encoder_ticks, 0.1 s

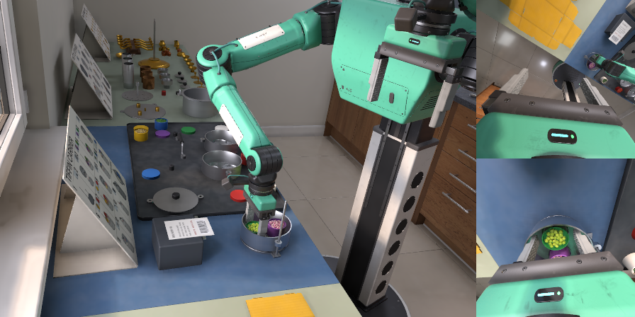R joints 70 17 -108 93 -111 68 99, 495 -10 803, -1 0 -100, -28 -96 0, 72. L joints 112 59 -87 104 -73 107 -132, 532 332 1286, 0 -1 -100, 0 -100 1, 110. Torso joints 735. Base. Camera 1168 691 1504, -57 -68 -46, -80 60 10
2846,2240,816,3102,780,2821,3175,72,3318,2716,1057,3233,1215,3269,550,110,735,0,0,2048

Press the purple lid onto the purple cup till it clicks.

2847,2241,817,3105,781,2822,3176,72,3318,2716,1057,3233,1215,3269,550,110,735,0,0,2048
